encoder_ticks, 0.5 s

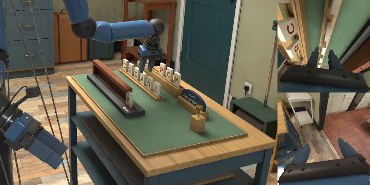R joints 60 -11 111 50 -80 91, 402 -439 223, 80 12 -58, 34 -90 28, 94. L joints 42 10 82 -20 -92 89, 338 552 109, -22 25 -94, -74 -67 0, 34. Torso joints 811. Base. Camera 793 -1176 720, -25 89 -38, 96 29 4
2734,1928,3312,2622,1141,3085,94,2528,2158,2986,1823,1003,3065,34,811,0,0,2048

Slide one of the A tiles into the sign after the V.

2733,1928,3312,2622,1141,3085,94,2528,2166,2927,1823,1049,3076,26,811,0,0,2048
